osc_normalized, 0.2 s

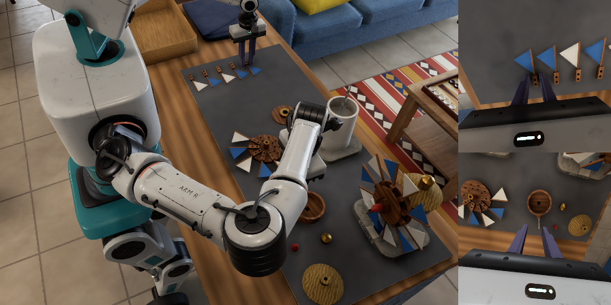R 410 -301 980, 0 0 -100, 0 -100 0, 38. L 578 348 847, 0 0 -100, -100 -1 0, 26. Base. Camera 78 -693 1770, 23 56 -79, 92 -38 -1

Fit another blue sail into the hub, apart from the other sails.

[0.000, 0.000, 0.000, 0.000, 0.000, 0.000, 0.40, 0.000, 0.000, 0.000, 0.000, 0.000, 0.000, 1.00, 0.000, 0.000, 0.000]
